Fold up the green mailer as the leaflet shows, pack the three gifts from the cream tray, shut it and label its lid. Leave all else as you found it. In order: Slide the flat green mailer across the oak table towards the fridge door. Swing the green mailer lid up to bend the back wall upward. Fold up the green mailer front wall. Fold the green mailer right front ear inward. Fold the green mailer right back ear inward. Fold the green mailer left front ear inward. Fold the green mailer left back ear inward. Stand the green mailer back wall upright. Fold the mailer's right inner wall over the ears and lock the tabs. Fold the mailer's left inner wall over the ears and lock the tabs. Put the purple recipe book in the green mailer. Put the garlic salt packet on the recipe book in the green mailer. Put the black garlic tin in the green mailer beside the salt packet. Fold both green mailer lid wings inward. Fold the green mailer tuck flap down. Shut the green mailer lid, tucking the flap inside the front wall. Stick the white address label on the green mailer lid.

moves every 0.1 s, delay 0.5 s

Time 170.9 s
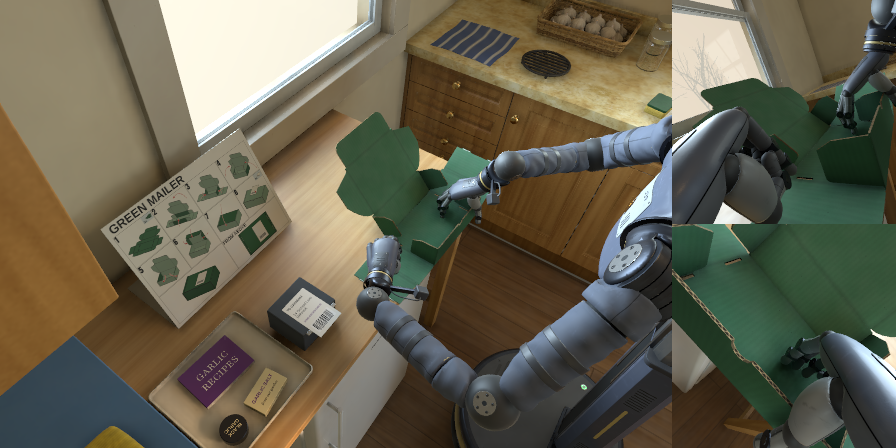C549 R583762481510599495408511537082t515497624i521593626m504595625r487592622l473591608e673728507 L532750443539571558514558420000t521456580i518453624m506457574r490460566l477461559e563719336

L489501504491489475500
L492501503491489474500
L494501502492489474500e494491500
L494502501492488474500
L494502500492488474500
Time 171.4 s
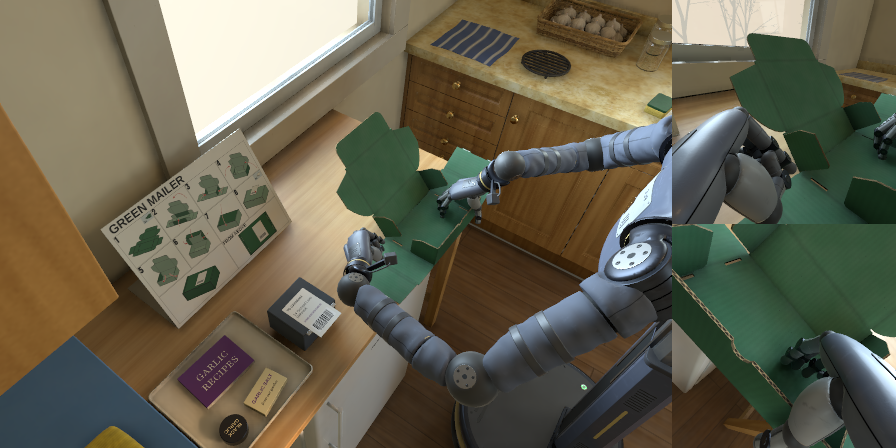C549 R583762481510599496408511537082t515497624i521593626m504595625r487592622l473591608e673728507 L523748447559560554549526417000t521455580i518452625m506457574r490460566l477461559e556713343

L495502500492489474500
L495502501492489474500
L495502501492489474500
L496502500492489476500
L497501500495493484500
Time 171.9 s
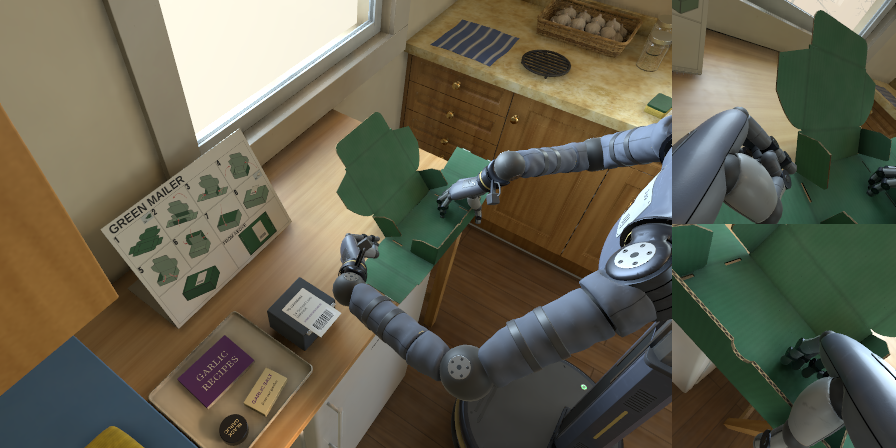C549 R583762481510599496408511537082t515497624i521593626m504595625r487592622l473591608e673728507 L521748448571536560568485428000t521455580i518452625m506457574r490460566l477461559e553710343

hold
hold
Lt501493505i501495501m500506501
Lt501485508i502492502m500501506
Lt501486508i502492502m499496510
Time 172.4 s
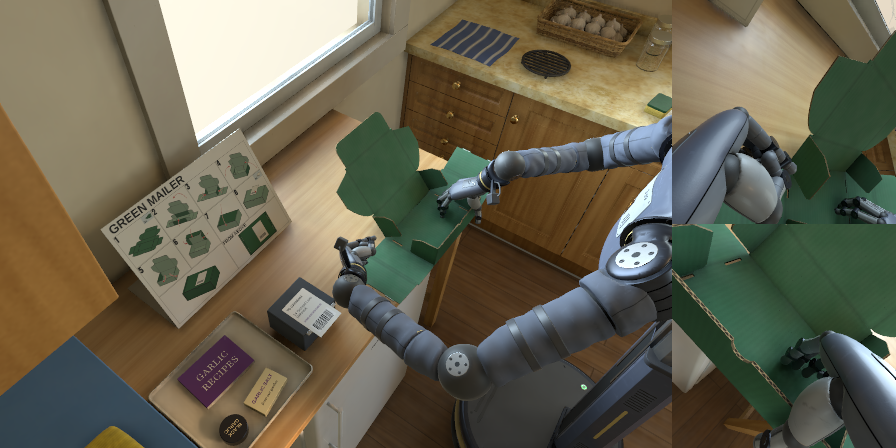C549 R583762481510599496408511537082t515497624i521593626m504595625r487592622l473591608e673728507 L519747448570515570566448445000t521455580i518452625m506457574r490460566l477461559e552707342

Lt499500515i501488502m499496511
Lt499517519i500489502m499495511
Lt500518519i500489501m500493510
Lt501520517i500488501m500492510
Lt501522514i501488501m500491510
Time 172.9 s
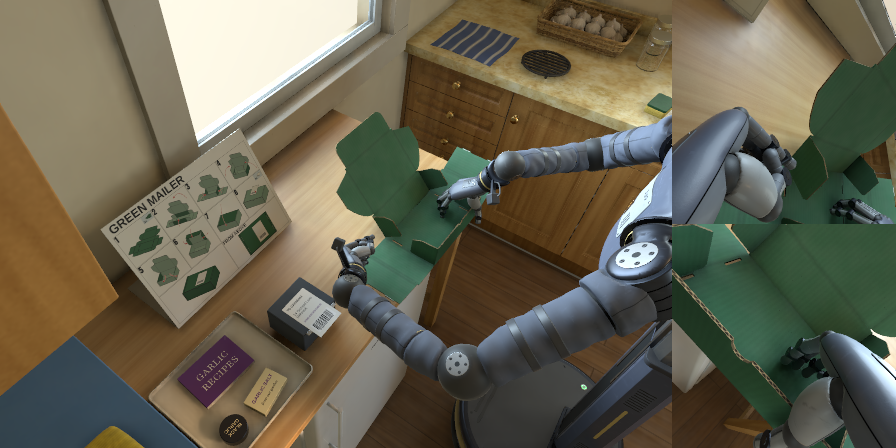C549 R583762481510599496408511537082t515497624i521593626m504595625r487592622l473591608e673728507 L519747448570514570565448445000t521448587i519441628m506458580r490460566l477461559e552707342

Lt501523511i501488500m499491509
Lt500523509i501487500m500490509
Lt499522506i500484498m500489508
Lt498521503i500484498m500488507
L499502503500499499500t498521500m500487507
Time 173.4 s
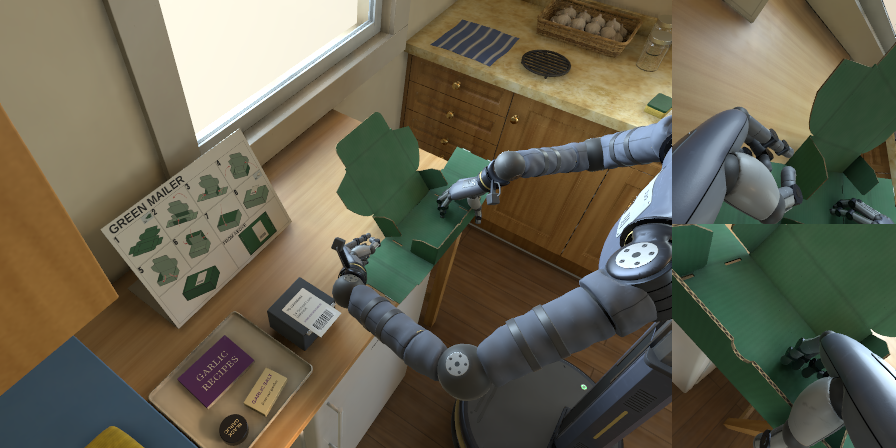C549 R583762481510599496408511537082t515497624i521593626m504595625r487592622l473591608e673728507 L519747448570514570565448445017t521470613i520427629m505448597r490460566l477461559e552707342

L501503512500498497500t498521497i501488498m499486506
L504504521500497495500t498521495i501488497m500488505
L505505526500497495500t498516495i501487496m500490504
L504506526499497495500t499512495m500493504e498502516
L504506525499496494500t499508496i500495498m500495504e498502516
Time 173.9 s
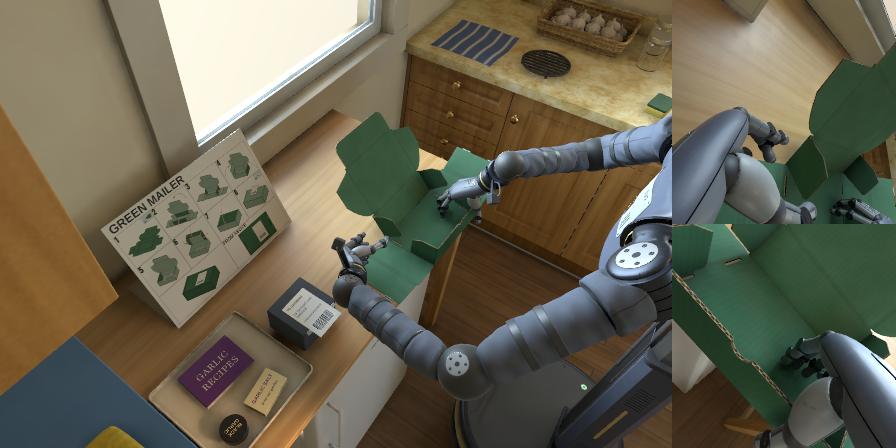C549 R583762481510599496408511537082t515497624i521593626m504595625r487592622l473591608e673728507 L519747448570514570565448446071t520505622i520407628m505431610r490460566l477461559e552707342

L503505523500496495500m500496504e499503515
L502503516500498497500m500495503
Lm500495503
Lm500495503
L499502500m500495503
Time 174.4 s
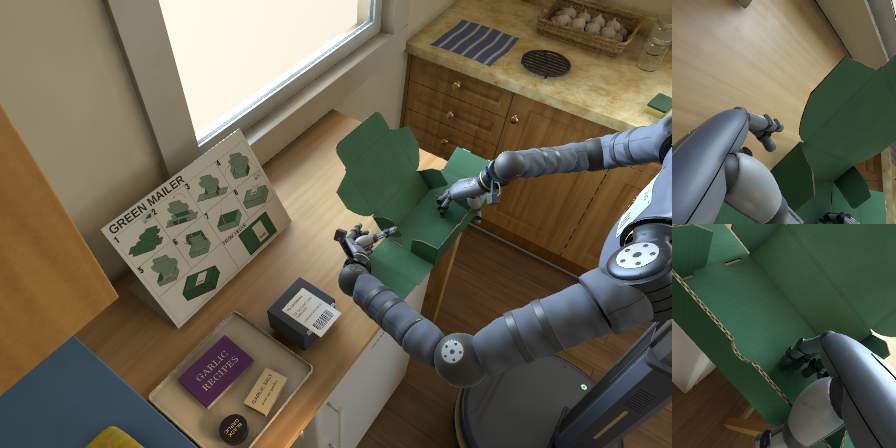C549 R583762481510599496408511537082t515497624i521593626m504595625r487592622l473591608e673728507 L522749460567508574563441449096t518526618i521392623m505415617r490460566l477461559e552709350

Lm500495502
Lm500494502
Lm500494502
hold
hold
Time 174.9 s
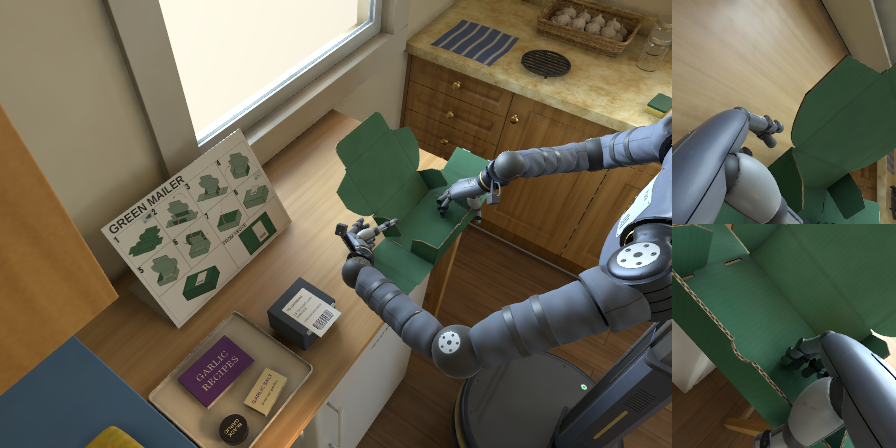C549 R583762481510599496408511537082t515497624i521593626m504595625r487592622l473591608e673728507 L522750464565506575563440450096t518525618i521394624m505408623r490460566l477461559e551710353

hold
hold
hold
hold
hold
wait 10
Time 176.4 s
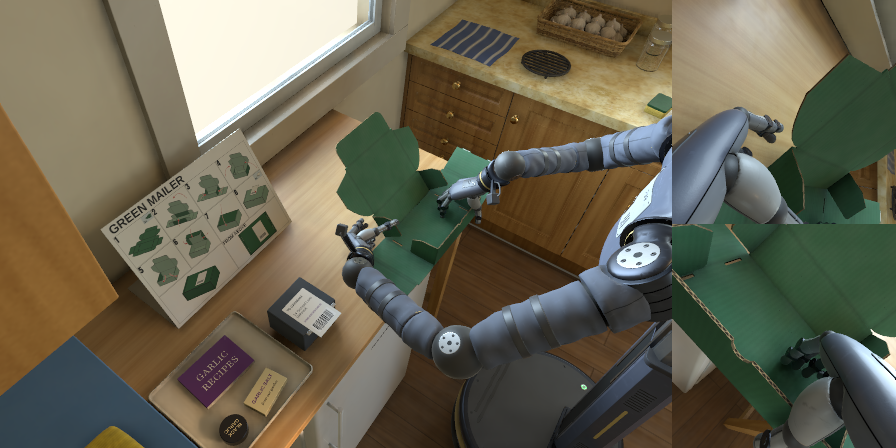C549 R583762481510599496408511537082t515497624i521593626m504595625r487592622l473591608e673728507 L523750464565506575563440450096t517528616i521393624m504400625r490460566l477461559e551710353

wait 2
L506500509
L514499518
L518499522
L518499519501500500500
L516497509503500503500
L515497498505500507500i500498499
L514499492509500511500i501496498
L514502491511500513500i501495498
L513505490512500515500i502492497
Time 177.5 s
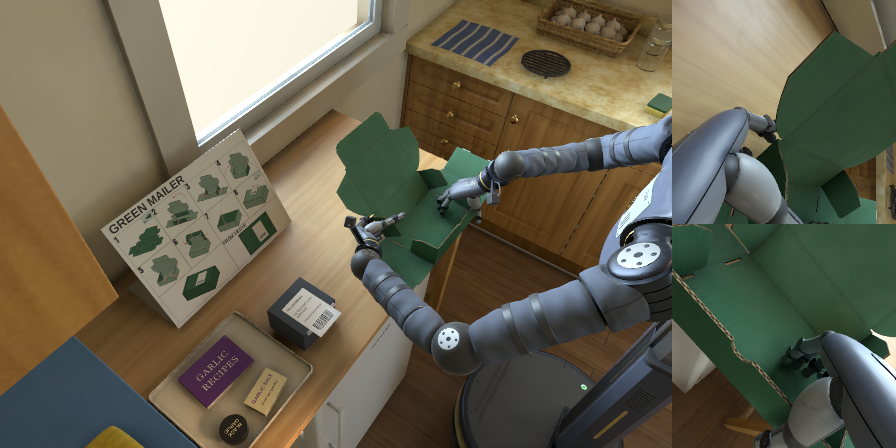C549 R583762481510599495408511537082t515497624i521593626m504595625r487592622l473591608e673728507 L529749471565506575563440450096t517528616i521393624m504400625r490460566l477461559e552711355

L512507491513500516500i501492496
L510507492511500513500
L507505494507500508500i500499499
L504503497503500504500i499500500m499501500
Li498501501
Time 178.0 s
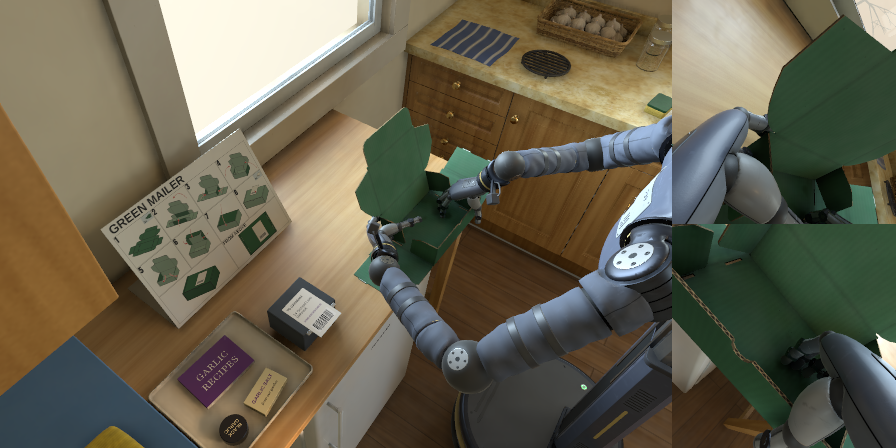C549 R583762481510599496408511537082t515497624i521593626m504595625r487592622l473591608e673728507 L537749468564507576573463442096t517528616i522389622m504400625r490460566l477461559e559719347

Li497502501m498502500
Li498505502
Li500503501m499503501
Li502503501m500503501
Li503502501m501503501
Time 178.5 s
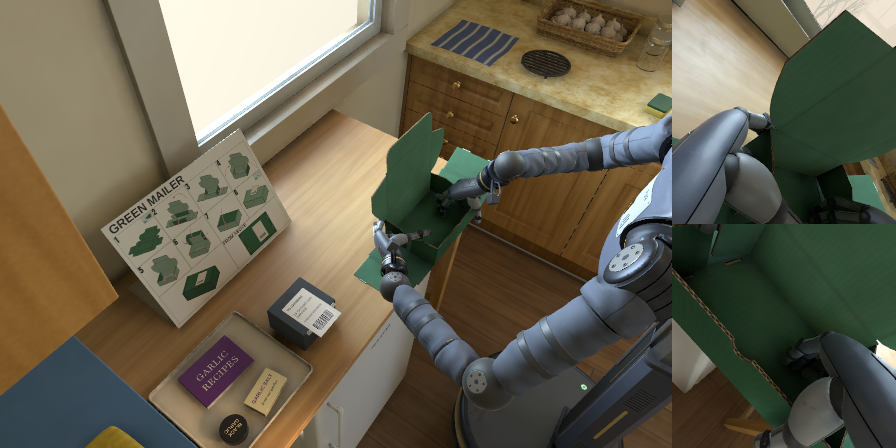C549 R583762481510599496408511537082t515497624i521593626m504595625r487592622l473591608e673728507 L541750465563507577577480439096t517528616i522388622m504400625r490460566l477461559e568727345

L499501501500500500500i504499500m501500500
Li503494498m501498499
L499501501i501493497m501496499
L500501500501500500500i498493496m501496498
L500502500501500501500i496494497m501498499
